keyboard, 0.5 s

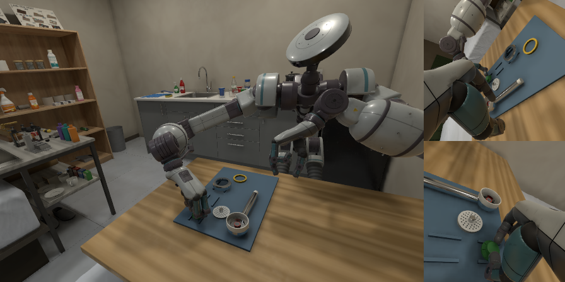R -84 459 519, 2 100 -3, 61 -4 -79, 9, tips 24 35 133, 27 76 135, 9 54 92. L 221 343 566, -16 88 -44, 96 3 -29, 25, tips 21 -27 153, 22 -89 155, 8 -54 93. Camera 485, -3 36 93, 100 7 0

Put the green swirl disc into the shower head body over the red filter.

R> d10 r27 s5 q1 x9 middle 0 0 -6
